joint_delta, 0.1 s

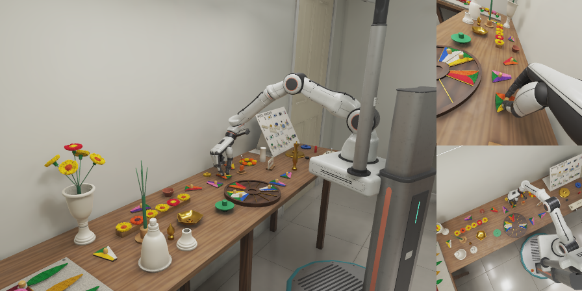R joints -23 61 71 -113 -66 105, 586 392 35, -25 -1 -97, 0 100 -1, 0, tips 21 51 176, 22 82 178, 9 62 93, -14 59 82, -30 58 74. Torso joints 578. Base. Camera -822 1272 681, 82 -49 -29, -51 -86 1

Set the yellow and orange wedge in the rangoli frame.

R499475508497487519500t501505499i501495499m500501497r499502498l500501498
